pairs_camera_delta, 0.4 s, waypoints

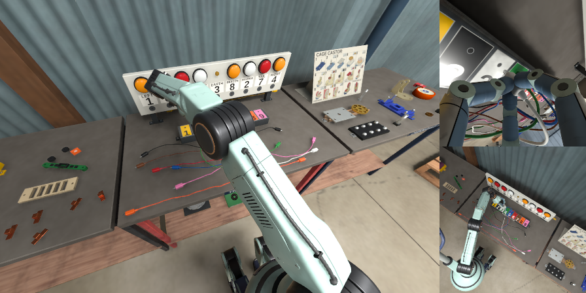R -84 -145 744, 50 27 83, 67 -73 -16, 5, tips 0 -7 143, 12 4 144, -11 2 144. Base. Head -18 50. Camera 567, 0 -65 -76

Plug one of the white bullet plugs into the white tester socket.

position x=+2 y=+6 z=+5 rotation rx=+0.5 ry=+1.5 rz=-1.3 grip=+9 thumb thumb_x=+0 thumb_y=+17 thumb_z=-11 index index_x=-28 index_y=-13 index_z=-20 middle middle_x=+28 middle_y=-12 middle_z=-20 | head pan=+0.1 tilt=+0.0
